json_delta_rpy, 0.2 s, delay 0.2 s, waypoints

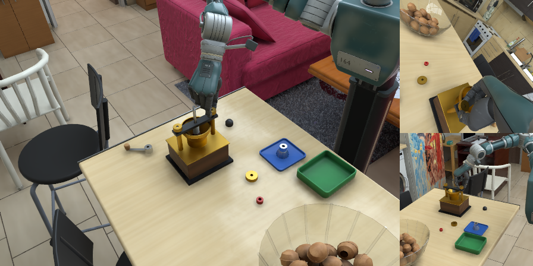R 512 -175 171, -1 -1 -100, 88 47 -1, 10, tips 15 29 124, 15 64 125, 7 45 63, -10 41 57, -22 41 52. Camera 1013 424 796, -45 -59 -67, -76 65 -7

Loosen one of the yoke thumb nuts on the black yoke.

{"arm": {"position": {"x": -0.1, "y": 0.0, "z": 0.6}, "rotation": {"roll": 0.2, "pitch": 0.1, "yaw": -4.5}, "grip": 0.14, "thumb": {"thumb_x": 0.0, "thumb_y": -1.0, "thumb_z": 0.0}, "index": {"index_x": -0.1, "index_y": 2.5, "index_z": 0.3}, "middle": {"middle_x": 0.0, "middle_y": -1.1, "middle_z": 1.1}, "ring": {"ring_x": -0.2, "ring_y": -0.4, "ring_z": 0.4}, "little": {"little_x": 0.5, "little_y": -0.2, "little_z": 0.2}}}
